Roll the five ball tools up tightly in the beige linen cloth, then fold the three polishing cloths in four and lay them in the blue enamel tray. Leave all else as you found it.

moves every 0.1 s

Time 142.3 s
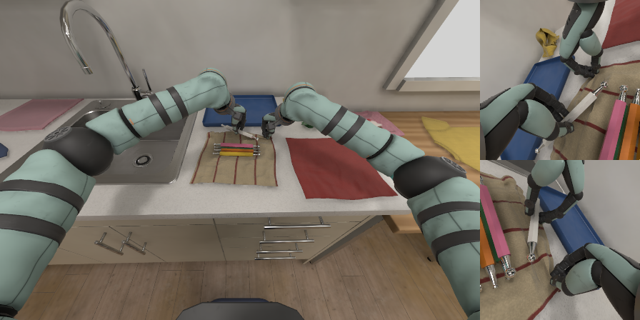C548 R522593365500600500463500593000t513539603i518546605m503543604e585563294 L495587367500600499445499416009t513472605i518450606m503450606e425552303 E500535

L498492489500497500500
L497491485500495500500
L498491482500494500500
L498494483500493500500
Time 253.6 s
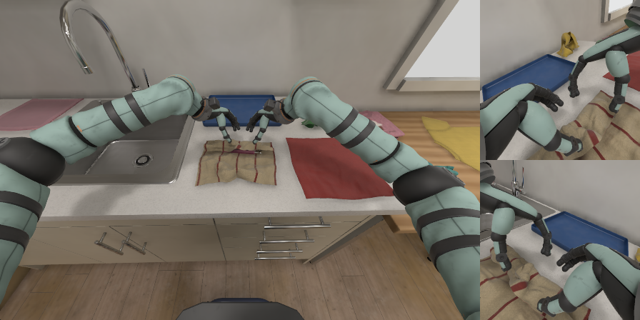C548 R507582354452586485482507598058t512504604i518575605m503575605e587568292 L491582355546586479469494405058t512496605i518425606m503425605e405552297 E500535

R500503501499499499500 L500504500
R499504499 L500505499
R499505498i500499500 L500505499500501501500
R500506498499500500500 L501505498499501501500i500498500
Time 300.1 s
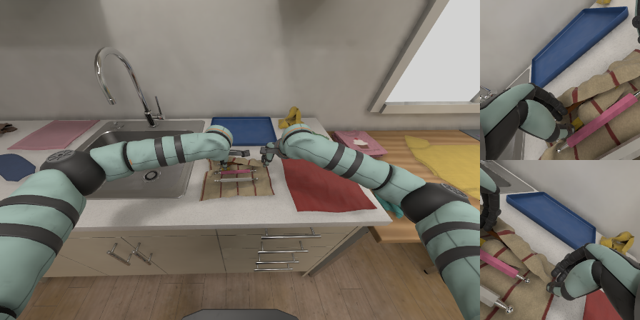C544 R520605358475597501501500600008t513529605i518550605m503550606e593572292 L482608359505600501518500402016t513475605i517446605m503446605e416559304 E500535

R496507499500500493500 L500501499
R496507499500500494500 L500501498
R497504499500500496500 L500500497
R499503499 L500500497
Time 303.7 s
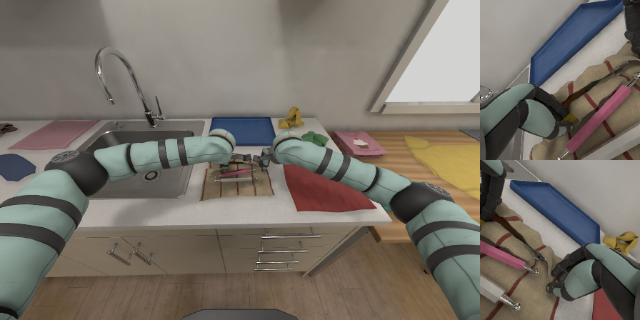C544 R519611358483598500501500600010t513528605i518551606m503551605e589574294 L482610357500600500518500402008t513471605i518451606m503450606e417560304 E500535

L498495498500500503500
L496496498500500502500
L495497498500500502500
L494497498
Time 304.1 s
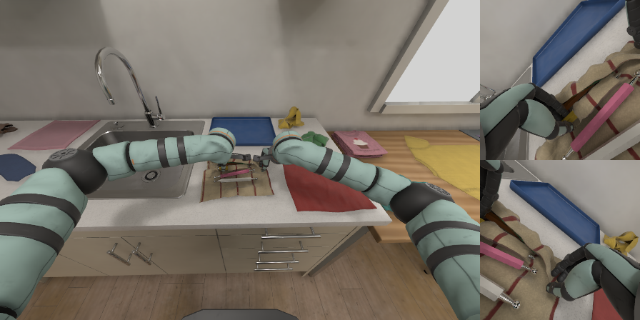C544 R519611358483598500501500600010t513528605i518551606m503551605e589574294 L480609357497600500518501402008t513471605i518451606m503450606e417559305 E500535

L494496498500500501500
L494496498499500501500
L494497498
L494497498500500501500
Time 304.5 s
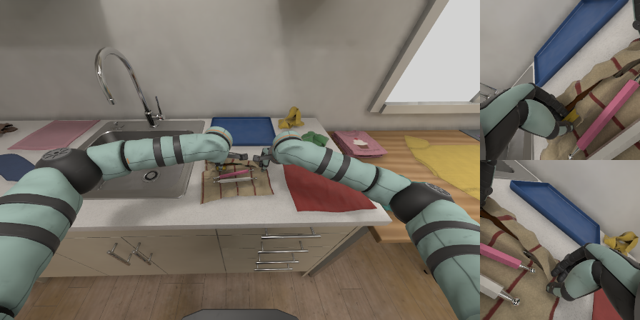C544 R519611358483598500501500600010t513528605i518551606m503551605e589574294 L478608356496600499518500402008t513471605i518451606m503450606e415558304 E500535

Rm500502502 L494497498
L496497499500500501500
Rm500503501
hold
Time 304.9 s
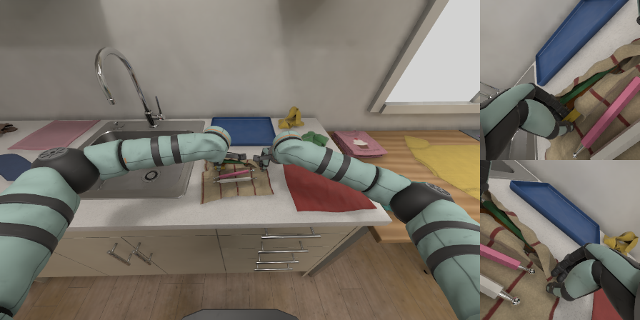C544 R519611358483598500501500600010t513528605i518551606m504551605e589574294 L477607356495600499518500402008t513471605i518451606m503450606e414557304 E500535

L500499499
Rm500503501
hold
hold
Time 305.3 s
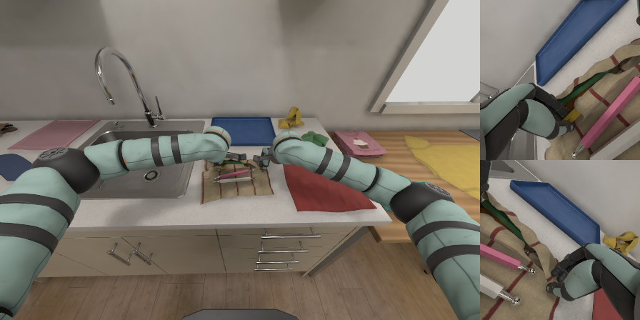C544 R519611358483598500501500600010t513528605i518551606m504551605e589574294 L477607356495600499518500402008t513471605i518451606m503450606e414558304 E500535

R500501499
R500501499500500499500
hold
R500502499500500499500
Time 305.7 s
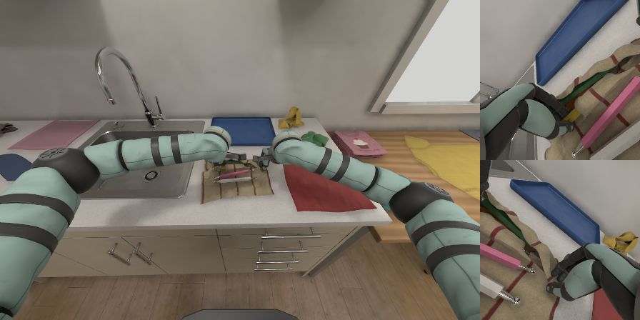C544 R519611358484599501501500600010t513528605i518551606m504551605e589574294 L477607356495600499518500402008t513471605i518451606m503450606e414558304 E500535

L497498499
L495498498
Ri500500499m499503502 L494498498
L494498498
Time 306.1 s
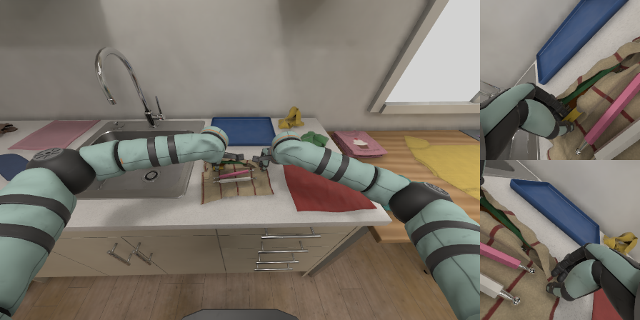C544 R519611359484599501501499600010t513528605i518551606m504550605e588574294 L475607356495600499518500402008t513471605i518451606m503450606e412557304 E500535

L494498498
Rm499504503 L494497498
L495497498
L495498498
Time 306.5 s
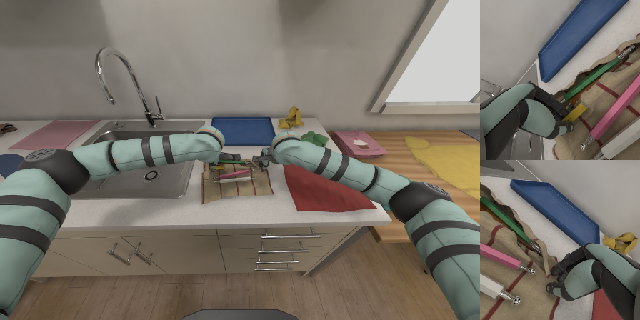C544 R519611359484599501501499600010t513528605i518551605m503550605e589574294 L472607355495600499518500402008t514471605i518451606m503450606e410557303 E500535

L494498498
L494498499
L495498499
L495498498
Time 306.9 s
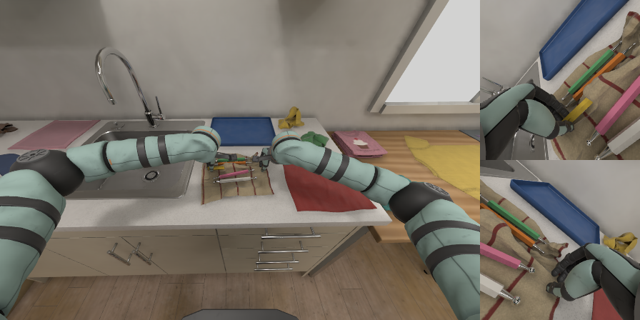C544 R519611359484599501501499600010t513528605i518551605m503550605e589574294 L470607355495600499518500402008t514471605i518451606m503450606e408557302 E500535

hold
Rm500505503
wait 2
Rm500505502
hold
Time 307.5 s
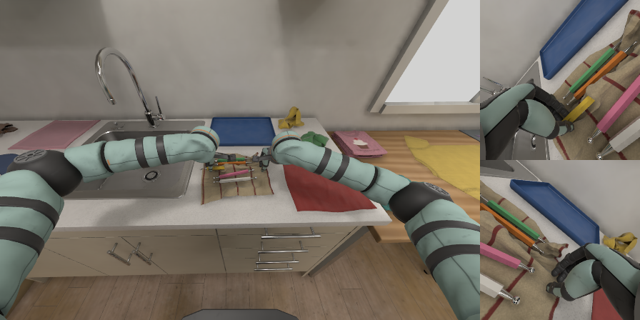C544 R519611359484599501501499600010t513528605i518551605m504550605e588574294 L469606355495600499518500402008t514471605i518451606m503450606e407557302 E500535

Rm500506502 L498498499
L495498498
L494498498
Rm499506503 L494498498
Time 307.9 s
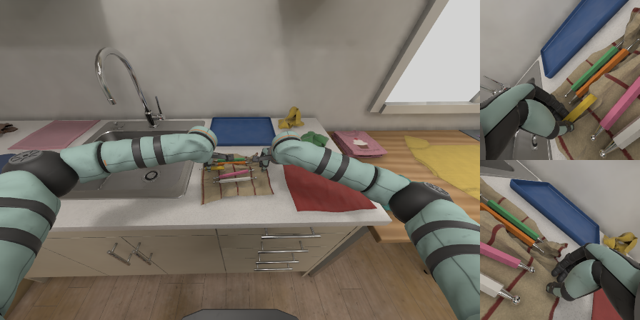C544 R519611359484599501501499600010t513528605i518551605m504550605e588574294 L468606355495600499518500402008t514471605i518451606m503450606e406557301 E500535

L494499498
L493499498
L493498498
L494498498
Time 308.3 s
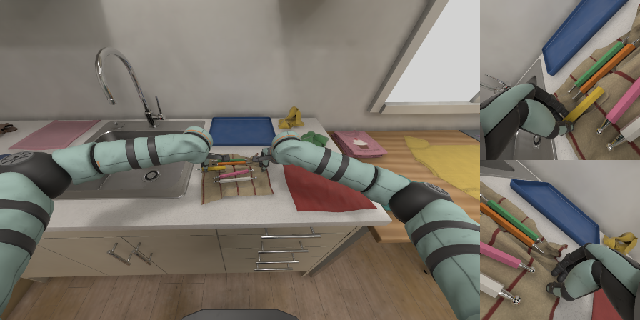C544 R519611359484599501501499600010t513528605i518551605m503550605e589574294 L465606354495600499518500402008t514471605i518451606m503450606e403556300 E500535

L494498498
L494498499
L494499499
L494499498
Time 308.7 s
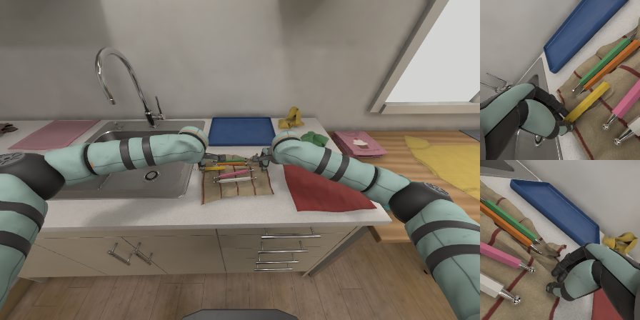C544 R519611359484599501501499600010t513528605i518551605m503550605e589574294 L462606354495600499518500402007t514471605i518451606m503450606e401556299 E500535

Rm499506503 L494498498
L494498498
L494498498
L494498498
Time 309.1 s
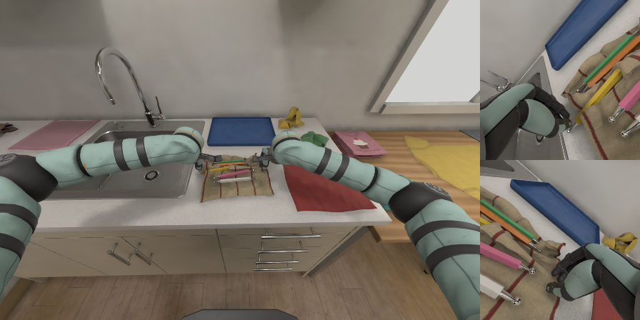C544 R519611359484599501501499600010t513528605i518551605m503551605e589574294 L460606353495600499518500402000t514464603i518454604m503453604e399556297 E500535

L494498498t500496499i500502499
L494499498t499503502i500500501m500501501
L495498498t499500502i500502501m500503501
L495497499i500503501m500504501
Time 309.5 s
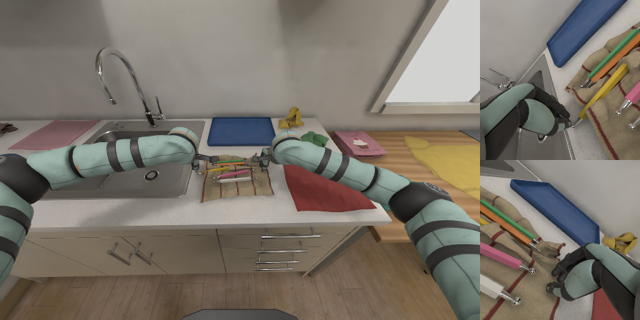C544 R519611359484599501501499600010t513528605i518551605m503550605e589574294 L457606353495600499518500402000t513465605i518454606m503455605e396556296 E500535

Rm500507503 L494497499500499499500t500497499i500503499m500501500
L495498498t501488496i499509497m500504498
L498498498500500499500t502486495i499509496m501504498
Lt501493498i500505498m500502499
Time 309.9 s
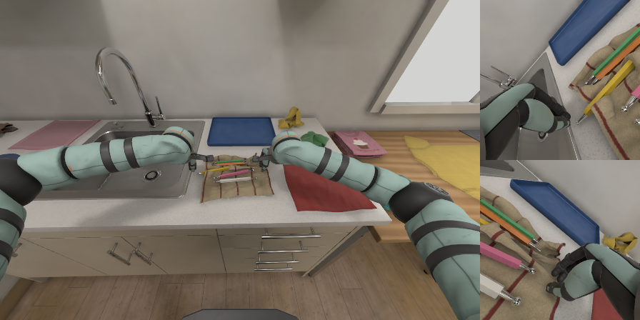C544 R519611359484599501501499600010t513528605i518551605m503551605e589574294 L455605352496600499518500402000t512462604i517456606m503458605e394555295 E500535

L500499500t501497499i500503499m500501500
hold
R500499499500500500500
Lt501497499i500503499
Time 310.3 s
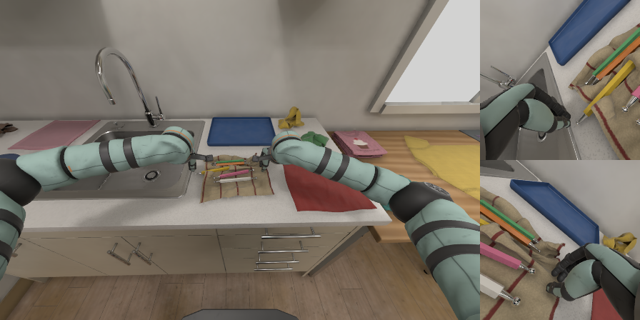C544 R519611359484599501501499600011t513528605i518551605m503552606e589574294 L455605352496600499518500402000t512463605i518456606m503457605e394555295 E500535

Rm500505502
R501500499
Rm500504501
Rm500503501
Rm500502501
Rm500501501
R500500499m500501500
Rm499500500
hold
hold
Rm500499500
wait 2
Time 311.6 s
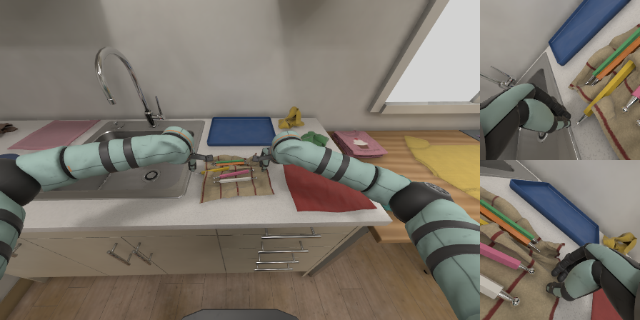C544 R519611358484599501501499600010t513528605i518551605m503551606e589574294 L455605352496600499518500402000t512463605i518456606m503458605e394555294 E500535

hold
Rm500499500
hold
hold
Rm501500500
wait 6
Rm499501501
hold
hold
hold
Rm500501500
hold
Rm500502500
hold
hold
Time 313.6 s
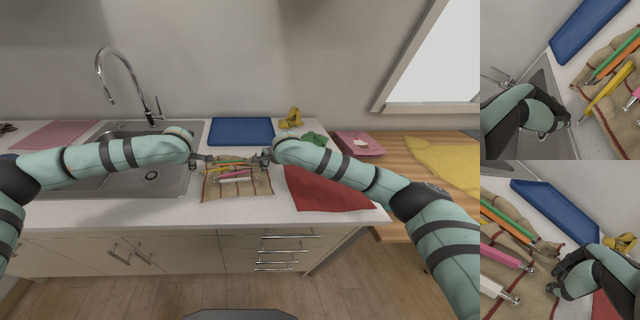C544 R519611358484599501501499600010t513528605i518551605m503551605e589574294 L455605352496600499518500402000t512463605i518456606m503458605e394555294 E500535

hold
hold
hold
hold
hold
Rm500500501
hold
hold
hold
hold
hold
hold
hold
hold
hold
hold
Rm500501500
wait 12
L508497500500500499500
Rm500500501 L515495501501499498500t500499499i500502500m500500499
L517495502501499498500t500505500i500496500m500495500
